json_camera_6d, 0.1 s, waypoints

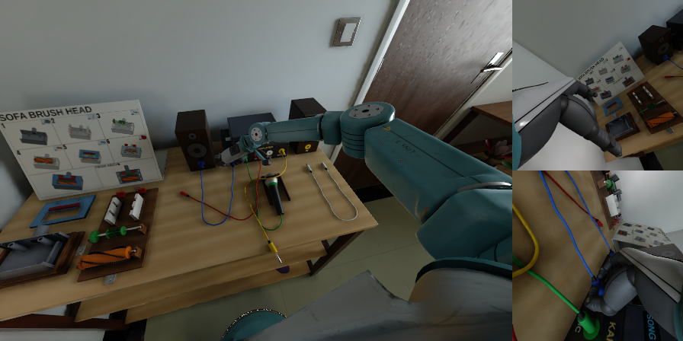R -98 -25 703, -11 30 95, -96 20 -18, 8, tips 18 30 107, 18 64 108, 7 43 74. L -478 22 133, 0 68 73, 39 67 -62, 96, tips 15 12 123, 21 -106 124, 4 -106 125. Base. Head -23 47. Camera 531, 0 -68 -73
{"right": {"position": [-0.098, -0.025, 0.703], "rotation": [0.239, 0.933, -0.269, -0.965, 0.196, -0.177], "gripper": 0.008, "thumb": [0.018, 0.030, 0.107], "index": [0.018, 0.064, 0.108], "middle": [0.007, 0.043, 0.074]}, "left": {"position": [-0.478, 0.022, 0.133], "rotation": [0.920, -0.288, 0.268, 0.393, 0.675, -0.625], "gripper": 0.096, "thumb": [0.015, 0.012, 0.123], "index": [0.021, -0.106, 0.124], "middle": [0.004, -0.106, 0.125]}, "base": [0.000, 0.000, 0.000], "head": [-0.405, 0.821]}

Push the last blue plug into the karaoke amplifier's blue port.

{"right": {"position": [-0.094, -0.014, 0.692], "rotation": [0.231, 0.935, -0.270, -0.966, 0.188, -0.176], "gripper": 0.008, "thumb": [0.018, 0.030, 0.106], "index": [0.017, 0.064, 0.108], "middle": [0.007, 0.043, 0.073]}, "left": {"position": [-0.478, 0.022, 0.133], "rotation": [0.919, -0.288, 0.268, 0.394, 0.672, -0.627], "gripper": 0.096, "thumb": [0.015, 0.012, 0.123], "index": [0.021, -0.106, 0.124], "middle": [0.004, -0.106, 0.125]}, "base": [0.000, 0.000, 0.001], "head": [-0.402, 0.820]}
